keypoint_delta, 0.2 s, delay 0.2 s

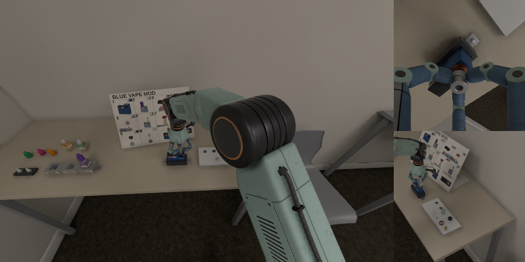R -79 552 450, 0 100 0, 30 0 -95, 19, tips 0 -18 132, 15 9 132, -16 8 132. Camera 1498, 0 69 73, 100 0 0

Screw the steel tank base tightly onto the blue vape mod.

R500507500505500486496500514t500511493i484491488m515491488
